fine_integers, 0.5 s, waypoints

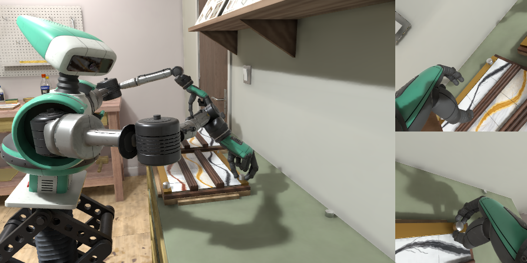R 582 -147 72, 2 1 -100, 86 -50 1, 21, tips 15 29 124, 24 65 125, 6 64 125, -10 42 56, -22 42 51. L 571 396 170, 0 0 -100, -95 32 0, 65, tips 15 -7 124, 24 -87 125, 6 -87 125, -10 -40 66, -21 -40 59. Base. Camera 247 -1042 463, 20 95 -25, 98 -21 -2
58187,-14734,7172,27237,15636,425,2074,1492,2877,12419,2398,6473,12532,649,6429,12499,-1000,4215,5601,-2181,4160,5076,57073,39600,17039,-18331,25483,65,6510,1455,-663,12408,2374,-8666,12534,640,-8681,12509,-972,-4004,6578,-2146,-3958,5924,0,0,0

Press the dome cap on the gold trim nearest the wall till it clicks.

57992,-14691,8972,27236,15638,427,1546,1484,3299,12416,2398,6136,12532,650,6206,12492,-994,4001,6610,-2101,3934,5995,57054,39578,17142,-18329,25482,63,6563,1465,-718,12405,2369,-8620,12532,633,-8636,12512,-975,-4018,6582,-2128,-3956,5854,37,5,-8
